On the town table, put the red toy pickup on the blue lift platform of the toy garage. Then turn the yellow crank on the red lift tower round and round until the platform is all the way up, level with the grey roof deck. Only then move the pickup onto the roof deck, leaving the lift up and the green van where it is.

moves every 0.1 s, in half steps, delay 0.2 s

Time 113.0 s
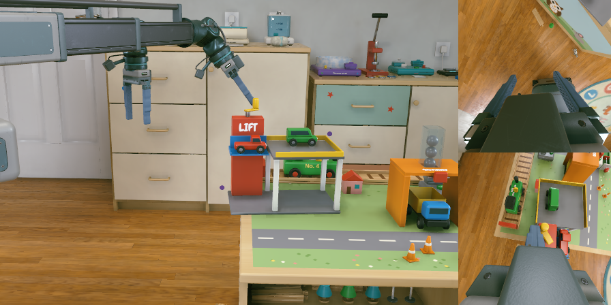C515 R521557608558581503505500400000e471505584 L435568596500600500567500426080e416505580

R513494485
hold
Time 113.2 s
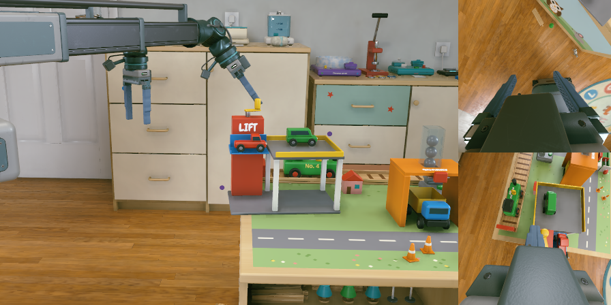C515 R524556606558581503505500400000e474505582 L435568596500600500567500426080e416505580

R498496499
R486496509
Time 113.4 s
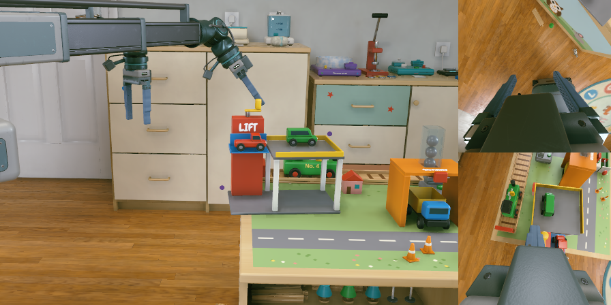C515 R525556605558581503505500400000e474505581 L435568596500600500567500426080e416505580

R476496519
R478496516
